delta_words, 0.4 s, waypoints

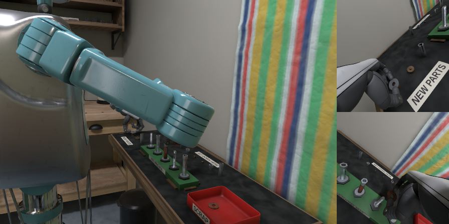R 42 297 837, -5 99 12, 90 0 43, 14, tips 17 26 107, 17 66 108, 7 45 63. L -167 396 1276, 3 99 -13, -97 0 -23, 13, tips 17 -27 107, 18 -65 108, 6 -44 69. Base. Camera 422, 1 21 98, 100 -4 0

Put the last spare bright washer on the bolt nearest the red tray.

R right 46 down 3 near 89 tipaway 0 close 14t500506498i501495498m500500500 L right 29 up 75 near 62 close 13t500495497i501506497m500500496 B500499500
